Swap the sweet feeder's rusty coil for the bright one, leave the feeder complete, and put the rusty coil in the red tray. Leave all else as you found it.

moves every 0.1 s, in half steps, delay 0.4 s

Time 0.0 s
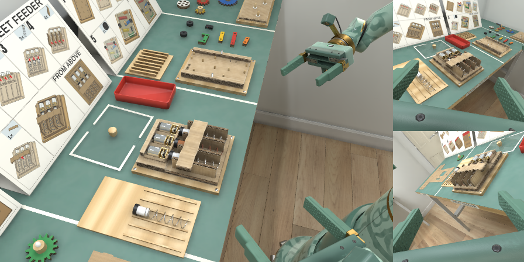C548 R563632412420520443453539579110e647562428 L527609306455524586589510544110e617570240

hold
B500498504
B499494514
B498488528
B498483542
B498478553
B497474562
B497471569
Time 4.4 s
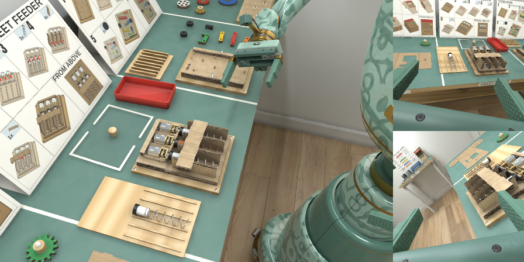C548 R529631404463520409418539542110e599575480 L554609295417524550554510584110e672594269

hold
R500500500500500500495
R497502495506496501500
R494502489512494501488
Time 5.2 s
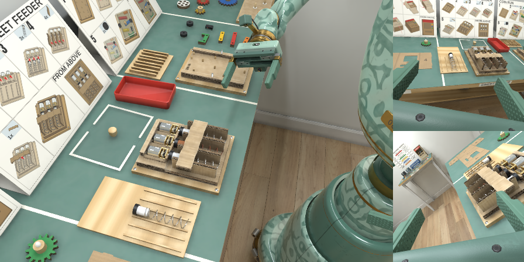C548 R529632403464522409417537542096e599575481 L554609295417524550553510584110e672596268

R485504472531484500500
R487506475531486500490
R488504481527488500500
R490502490520492500500
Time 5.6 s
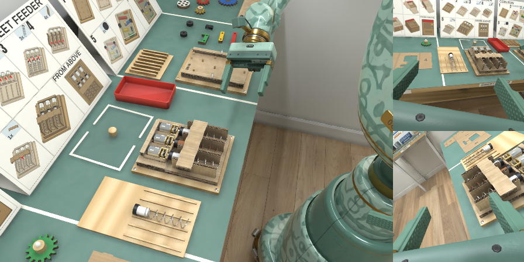C548 R526633397473540412413529540075e585569485 L554609295416524549553510584110e672596268

R493502492516492499500 L502500500
R495500493515492499489
R492500488516492499500
R491502484521490498500
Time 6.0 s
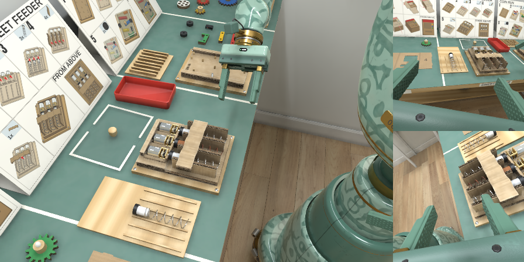C548 R523634392481557420409521536065e564558485 L554609294416524549553510584110e672596268

R487504483525490499490e473508484
R485506483529488500500
R482504480531486500490
R482504478533484501500
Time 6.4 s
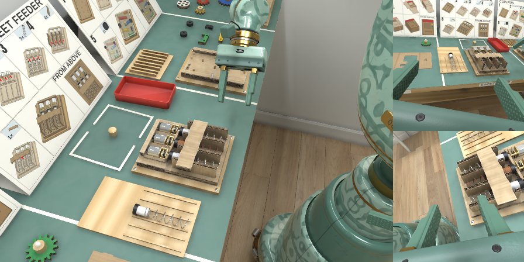C548 R522634389486567427407516532054e555554482 L554609295416524549553510584110e672596268

R480502477533484501490
R480504477533484501500
R482504478533484501492
R484506478533486501500
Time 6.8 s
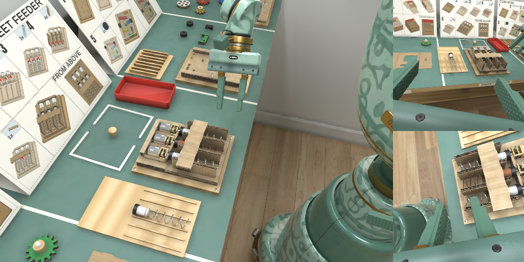C548 R518636385492581442404510526034e549557478 L554609295417524549553510584110e672596268

R484508478533486501491
R484512480533484501500
R484516480531484500500
R483520482531486500500
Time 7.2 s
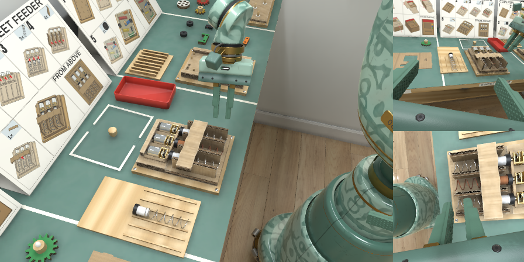C548 R514637380497592462401504515016e540564468 L554609295417524549553510584110e672596268

R485522485529486500500
R490520488522490501500
R493518492516494501500
R497510497508496500500
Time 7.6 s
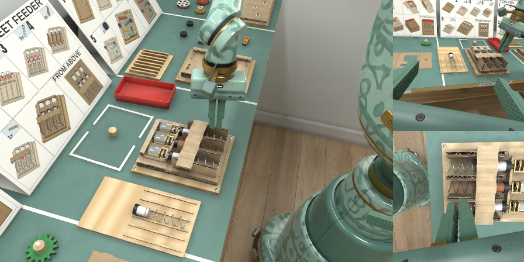C548 R510640376500599484400501504005e530567454 L554609295416524549553510584110e672596268

hold
hold
R502522498
R503544495
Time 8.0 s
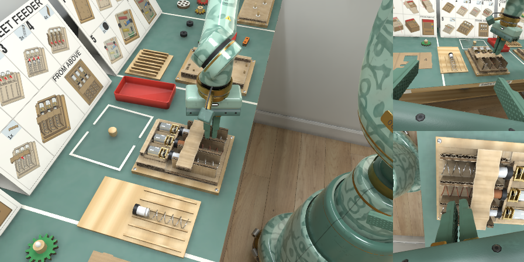C548 R508644373500600500400500498005e524568442 L554609294417524549553510584110e672596268

R503548497500502502500
R500538498
R502528502
R500520502
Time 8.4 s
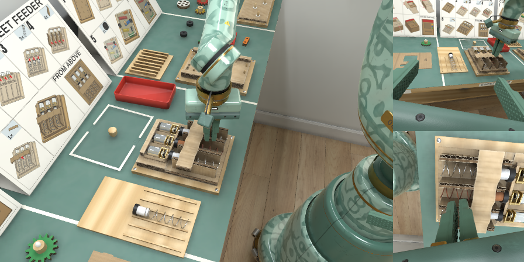C548 R508648373501600500400501497005e524569441 L554609295417524550553510584110e672596268

R500510500
hold
hold
hold
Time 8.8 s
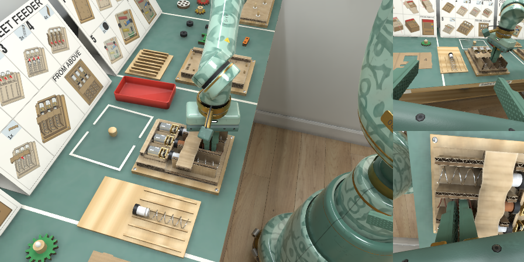C548 R508655373500600500400500498005e525574439 L554609295417524550553510584110e672596268

R500500500500500500495
R502500498
R507500497
R513498497
R528498492
R539498488
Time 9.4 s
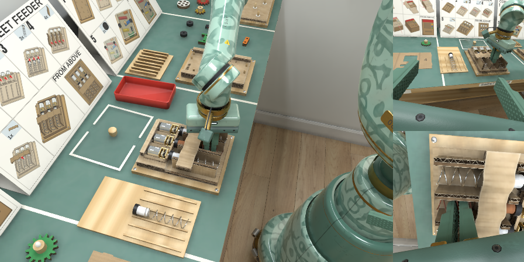C548 R508656373500600500400500498001e525575438 L554609295417524550553510584110e672596268

R552500485
R561500482
R559498484
R548494486
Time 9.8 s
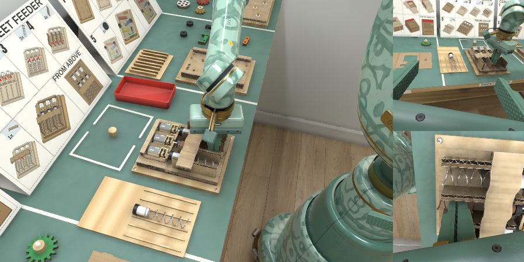C548 R511656372500600500400500498001e526575438 L554609295417524550553510584110e672596268

R535482491
R524466495
R508442502498498500500
R491426514496498499500
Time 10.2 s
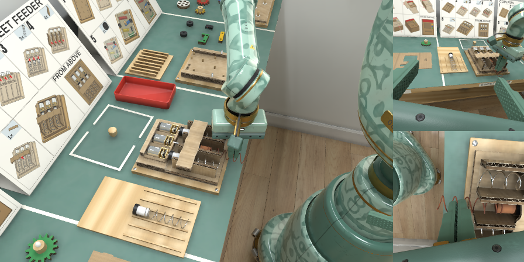C548 R523656369499600500400499498001e527577437 L554609295417524550553510584110e672596268

R465442540489500502500
R446466564483500505500
R434486578480500506500
R432494580480500506500
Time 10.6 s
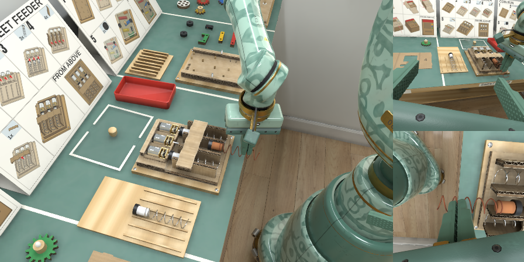C548 R529648367499600499400499497001e525575438 L554609294417524550553510584110e672596268

R432498580478500506500
R430498579478500506500
R430498581478500506500
R430498581478500508500
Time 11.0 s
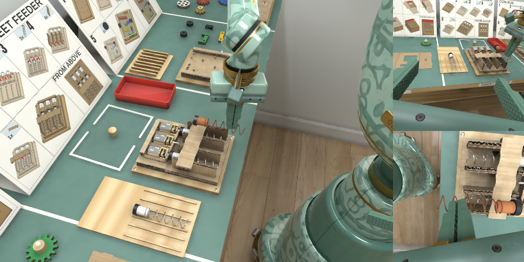C548 R518640379496599488400496497001e530566455 L554609295417524550553510584110e672596268

R430496579478502508500
R432496580480502506500
R432498580480500506500
R430498579478500508500
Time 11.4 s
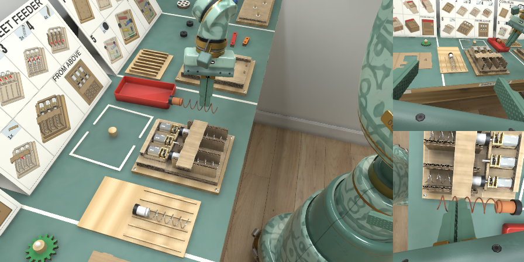C548 R503639396493596472400492498001e540559470 L554609295417524550553510584110e672596268

R432502578478500508500
R438510573480500506500
R453536556487500505500
R470562535491500504500
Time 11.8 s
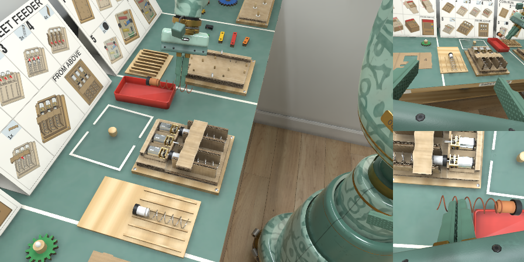C548 R487639414489590457401488500001e545555475 L554609295417524550553510584110e672596268

R488564516
R497550503
R502528498
hold
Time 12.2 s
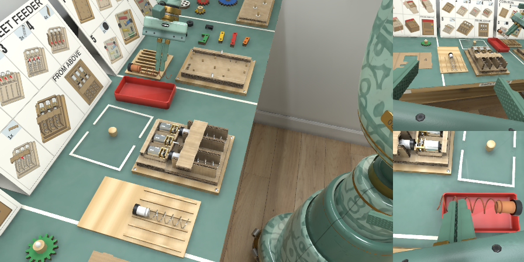C548 R474642429485582445401484503001e543560472 L554609295417524550553510584110e672596268

hold
hold
R498514498
R497528495
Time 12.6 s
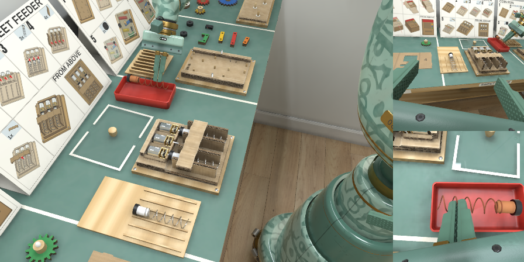C548 R472653431484581443401483503001e541568466 L554609295417524550553510584110e672596268

R497536495
R498536500
R502528500
R502516500
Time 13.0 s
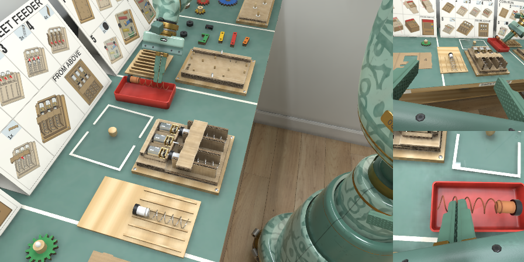C548 R472654431484581443402483503001e541569466 L554609295417524550553510584110e672596268

R500506500
hold
hold
R500500500500500500510
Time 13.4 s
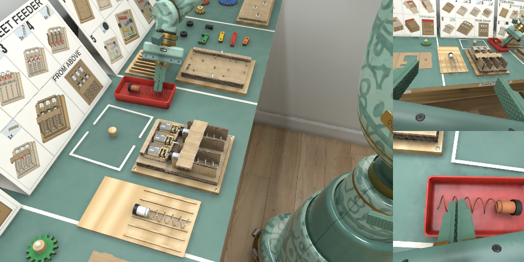C548 R472662430485581443401483503001e539575460 L554609295417524550553510584110e672596268

R500500500500500500507
hold
R500498500500500500497
R500496502
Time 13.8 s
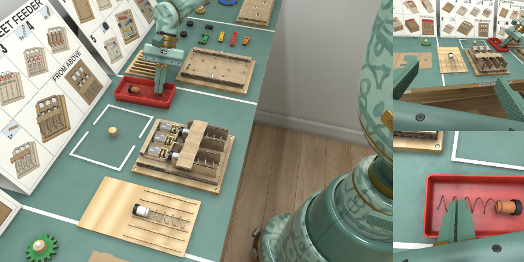C548 R472663430484581443402483503001e539575460 L554609295417524550553510584110e672596268

R504482509500500500506
R507464516
R507438506
R508420483
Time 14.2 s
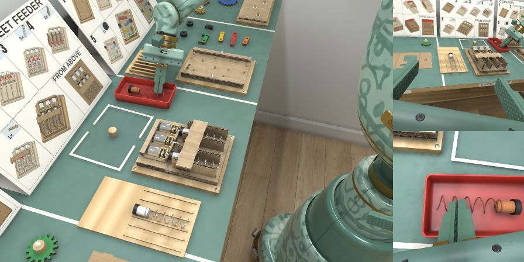C548 R472663430484581443401483503002e539575459 L554609295417524550553510584110e672596268

R510422453
R513436427498500500500
R517462410
R519484402496500501500e489494494
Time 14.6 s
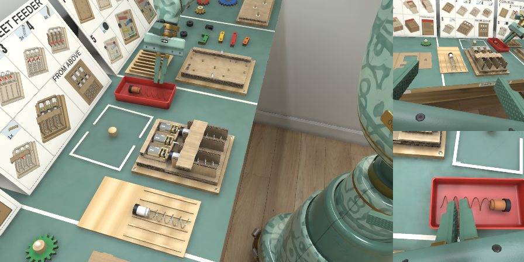C548 R473653431484581444402483503005e541569466 L554609295417524550553510584110e672596268

R518496397
R518498397
R520500396498500502500
R520500396496500501500
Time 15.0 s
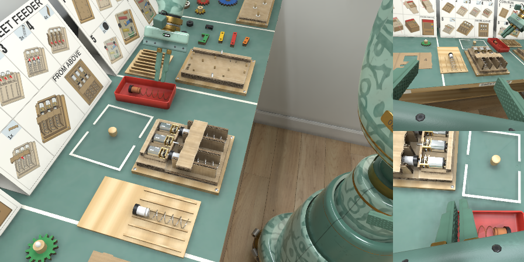C548 R476642415484581443402483503005e543561472 L554609295417524550553510584110e672596268

R520498398
R520498398498500500500
R518498395498500502500
R518498397498500502500
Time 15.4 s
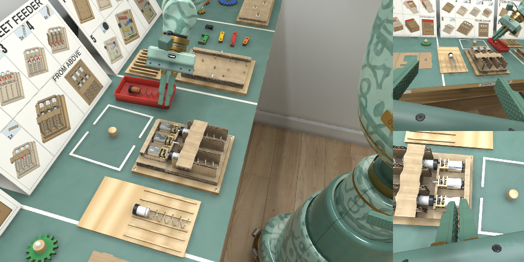C548 R480642393483579442402482504005e539563467 L554609295417524550553510584110e672596268

R520498398
R520500398498500502500
R517504399496500501500
R518512406
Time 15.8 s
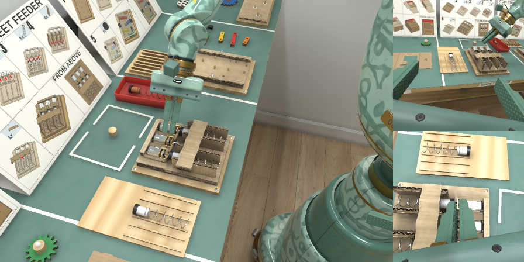C548 R484641370483578440402481504005e533567458 L554609295417524550553510584110e672596268

R515534421
R513554439e496534440
R508554463
R503542484
